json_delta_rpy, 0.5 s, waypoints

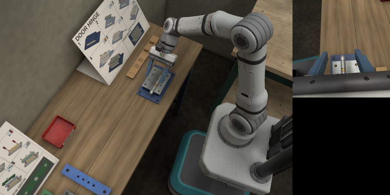R 471 -55 1011, 10 68 -73, 99 -14 0, 59. Camera 314 563 2069, 13 -43 -89, -94 -34 2

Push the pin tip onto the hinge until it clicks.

{"done": true}
